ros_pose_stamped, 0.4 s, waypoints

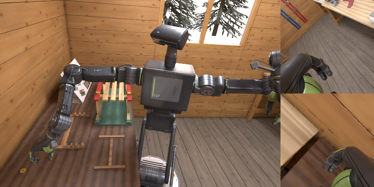R 492 -519 146, -1 0 -100, 38 -92 0, 36, tips 15 22 124, 24 73 125, 6 73 125, -10 40 66, -21 39 59. L 363 400 480, 1 1 -100, -99 -17 -1, 33, tips 16 -23 124, 24 -71 126, 7 -71 125, -10 -40 66, -21 -39 60. Base. Camera 963 -28 831, -87 -12 -48, -17 98 7
right_pose: {position: {x: 0.4917, y: -0.5193, z: 0.1456}, orientation: {x: -0.981, y: -0.195, z: 0.006, w: 0.001}}
right_gripper: {position: 0.0361}
right_thumb: {thumb_x: 0.0145, thumb_y: 0.0215, thumb_z: 0.1241}
right_index: {index_x: 0.0238, index_y: 0.0726, index_z: 0.1254}
right_middle: {middle_x: 0.0060, middle_y: 0.0726, middle_z: 0.1254}
right_ring: {ring_x: -0.0098, ring_y: 0.0404, ring_z: 0.0658}
right_little: {little_x: -0.0214, little_y: 0.0390, little_z: 0.0592}
left_pose: {position: {x: 0.3633, y: 0.4002, z: 0.4805}, orientation: {x: -0.764, y: 0.645, z: -0.002, w: 0.005}}
left_gripper: {position: 0.0326}
left_thumb: {thumb_x: 0.0156, thumb_y: -0.0232, thumb_z: 0.1241}
left_index: {index_x: 0.0238, index_y: -0.0710, index_z: 0.1255}
left_middle: {middle_x: 0.0065, middle_y: -0.0705, middle_z: 0.1251}
left_ring: {ring_x: -0.0099, ring_y: -0.0404, ring_z: 0.0657}
left_little: {little_x: -0.0215, little_y: -0.0386, little_z: 0.0597}
base: {forward: 0.0000, left: 0.0000, turn_left: 0.000}

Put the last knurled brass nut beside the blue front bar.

right_pose: {position: {x: 0.4871, y: -0.6667, z: 0.0660}, orientation: {x: -0.974, y: -0.226, z: 0.001, w: -0.001}}
right_gripper: {position: 0.0360}
right_thumb: {thumb_x: 0.0146, thumb_y: 0.0213, thumb_z: 0.1241}
right_index: {index_x: 0.0238, index_y: 0.0727, index_z: 0.1254}
right_middle: {middle_x: 0.0060, middle_y: 0.0727, middle_z: 0.1254}
right_ring: {ring_x: -0.0098, ring_y: 0.0401, ring_z: 0.0652}
right_little: {little_x: -0.0212, little_y: 0.0390, little_z: 0.0593}
left_pose: {position: {x: 0.3635, y: 0.3995, z: 0.4806}, orientation: {x: -0.764, y: 0.645, z: -0.001, w: 0.005}}
left_gripper: {position: 0.0327}
left_thumb: {thumb_x: 0.0160, thumb_y: -0.0234, thumb_z: 0.1249}
left_index: {index_x: 0.0238, index_y: -0.0709, index_z: 0.1255}
left_middle: {middle_x: 0.0062, middle_y: -0.0711, middle_z: 0.1258}
left_ring: {ring_x: -0.0099, ring_y: -0.0406, ring_z: 0.0650}
left_little: {little_x: -0.0210, little_y: -0.0391, little_z: 0.0593}
base: {forward: 0.0000, left: 0.0001, turn_left: 0.000}
